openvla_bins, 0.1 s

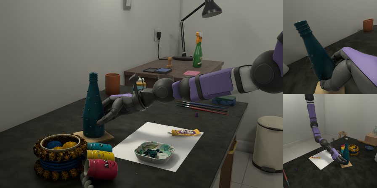R -139 75 972, -77 61 -19, -41 -25 88, 61, tips 16 10 123, 20 86 123, 3 85 123, -13 79 119, -28 80 107. Base. Camera 399, 3 -96 -27

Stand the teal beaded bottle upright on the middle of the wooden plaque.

128 128 128 128 128 128 125 127 128 128 129 128 127 128 128 128 128 128 128 128 128 128 128 128 128
